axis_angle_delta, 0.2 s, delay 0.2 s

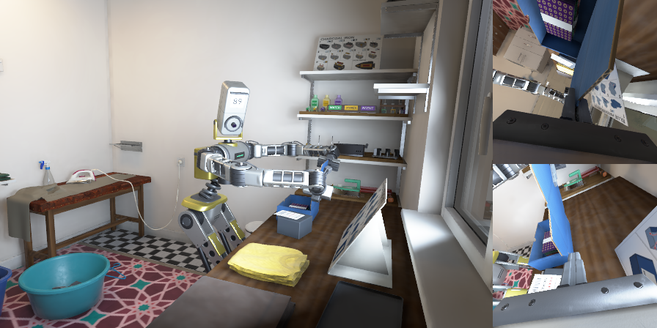R 567 -155 168, -11 85 -52, 99 4 -14, 0. L 531 126 219, -3 -89 -46, 99 4 -16, 3. Base. Camera 826 -1464 507, -41 90 -16, 91 42 3

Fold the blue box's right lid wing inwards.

right position: -3.3 3.8 0.1; rotation: 0.99 -0.10 -0.08 3.5; gripper: 3.4
left position: 0.0 0.0 0.0; rotation: -0.07 0.99 -0.09 0.2; gripper: 0.0
base: 0.0 0.0 0.0
